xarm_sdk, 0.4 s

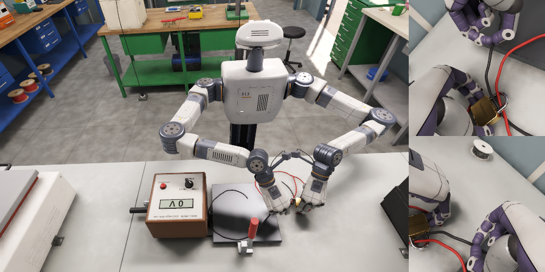R 585 31 930, -7 18 -98, 93 37 0, 0, tips 17 35 107, 20 48 108, 7 45 63, -10 43 56, -22 42 51. L 556 127 896, -3 -7 -100, -91 42 0, 37, tips 16 -14 125, 23 -68 124, 7 -63 126, -10 -43 56, -22 -42 51. Base. Camera 984 -207 1717, -71 -3 -70, 1 100 -6
right.set_servo_cartesian([585.3, 30.9, 930.3, -179.9, -11.4, 112.0])
right.set_gripper_position(0)
right.move_thumb(16.9, 35.4, 106.9)
right.move_index(19.6, 48.4, 107.8)
right.move_middle(6.7, 44.7, 63.3)
right.move_ring(-9.9, 42.7, 56.4)
right.move_little(-22.0, 42.0, 51.0)
left.set_servo_cartesian([555.6, 127.0, 896.5, -179.8, -4.1, -115.1])
left.set_gripper_position(326)
left.move_thumb(16.1, -14.1, 124.8)
left.move_index(23.0, -68.3, 124.2)
left.move_middle(7.3, -63.5, 126.1)
left.move_ring(-10.4, -42.9, 56.1)
left.move_little(-22.0, -41.5, 51.1)
base.move(0.0, 0.0, 0.0)

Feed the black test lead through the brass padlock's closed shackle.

right.set_servo_cartesian([585.3, 30.9, 930.5, -180.0, -11.4, 112.0])
right.set_gripper_position(312)
right.move_thumb(15.1, 12.0, 109.5)
right.move_index(15.0, 81.3, 109.8)
right.move_middle(6.2, 43.7, 72.5)
right.move_ring(-10.0, 40.8, 62.1)
right.move_little(-21.0, 39.0, 58.4)
left.set_servo_cartesian([555.7, 127.3, 896.8, -179.8, -4.1, -115.1])
left.set_gripper_position(542)
left.move_thumb(15.4, -2.8, 124.3)
left.move_index(23.1, -81.9, 125.2)
left.move_middle(6.9, -84.6, 124.8)
left.move_ring(-10.4, -42.4, 59.1)
left.move_little(-22.0, -40.5, 53.6)
base.move(0.0, -0.1, 0.0)
